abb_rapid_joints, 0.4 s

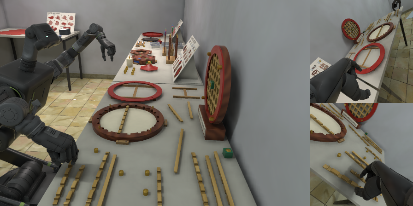R joints 129 100 -83 120 89 -74 16, 455 -439 52, 5 1 -100, 99 9 5, 18, tips 15 24 125, 15 70 126, 6 43 74, -10 40 66, -21 39 59. L joints 142 99 -77 97 120 -94 -30, 402 477 154, 13 -12 -98, -75 64 -17, 41, tips 15 -8 124, 15 -85 126, 6 -44 74, -10 -40 66, -21 -39 60. Torso joints 68. Base. Camera 745 -1026 547, -1 91 -42, 100 3 4
T_ROB_R: MoveAbsJ [129.3,100.5,-83.2,120.5,88.9,-73.8,16.1], vmax, fine, tool0;
T_ROB_R: g_MoveTo 17.6;
T_ROB_R: Set_thumb [15.4,23.9,124.6];
T_ROB_R: Set_index [15.3,69.6,125.5];
T_ROB_R: Set_middle [6.5,43.3,74.2];
T_ROB_R: Set_ring [-9.6,39.8,65.8];
T_ROB_R: Set_little [-21.0,38.9,59.4];
T_ROB_L: MoveAbsJ [142.0,98.8,-77.2,97.1,120.4,-93.9,-29.5], vmax, fine, tool0;
T_ROB_L: g_MoveTo 40.6;
T_ROB_L: Set_thumb [15.4,-8.5,124.4];
T_ROB_L: Set_index [14.9,-84.6,125.8];
T_ROB_L: Set_middle [6.2,-43.7,74.1];
T_ROB_L: Set_ring [-9.9,-40.1,66.0];
T_ROB_L: Set_little [-21.0,-38.8,59.6];
Set_torso [68.1];
Set_base [0.0,0.0,0.0];

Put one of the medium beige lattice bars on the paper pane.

T_ROB_R: MoveAbsJ [128.5,101.0,-83.8,121.0,88.2,-72.6,16.1], vmax, fine, tool0;
T_ROB_R: g_MoveTo 17.2;
T_ROB_R: Set_thumb [15.3,24.1,124.6];
T_ROB_R: Set_index [15.4,70.0,125.7];
T_ROB_R: Set_middle [6.4,43.4,74.5];
T_ROB_R: Set_ring [-9.6,40.3,66.0];
T_ROB_R: Set_little [-21.6,39.0,59.0];
T_ROB_L: MoveAbsJ [142.0,98.8,-77.3,97.2,120.3,-93.8,-29.6], vmax, fine, tool0;
T_ROB_L: Set_thumb [14.8,-8.5,124.6];
T_ROB_L: Set_index [14.3,-84.1,125.8];
T_ROB_L: Set_middle [6.2,-43.8,74.1];
T_ROB_L: Set_ring [-10.8,-40.1,66.0];
T_ROB_L: Set_little [-21.5,-38.9,58.9];
